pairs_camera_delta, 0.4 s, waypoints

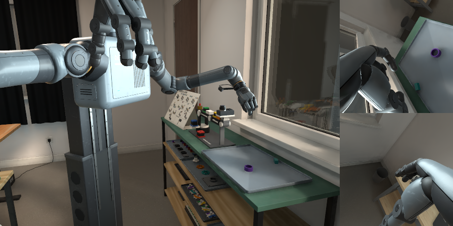R -75 -80 347, 3 98 21, 77 11 -63, 96, tips 17 -13 122, 29 106 123, 6 107 125, -18 107 121. L 404 3 1216, 37 90 25, -12 -22 97, 27, tips 17 -16 108, 27 -77 109, 6 -44 75, -13 -40 67. Base. Camera 515, -2 -98 -21

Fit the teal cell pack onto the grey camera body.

R: position x=+0 y=+0 z=+0 thumb thumb_x=+0 thumb_y=+0 thumb_z=+0 index index_x=+0 index_y=+0 index_z=+0 | L: position x=+65 y=+94 z=-40 rotation rx=+0.7 ry=+1.7 rz=-8.4 grip=-1 thumb thumb_x=+0 thumb_y=-1 thumb_z=+0 index index_x=+0 index_y=+1 index_z=+0 middle middle_x=+0 middle_y=+0 middle_z=+0 ring ring_x=+0 ring_y=+0 ring_z=-1 | base forward=+0 left=+0 turn_left=+0.0
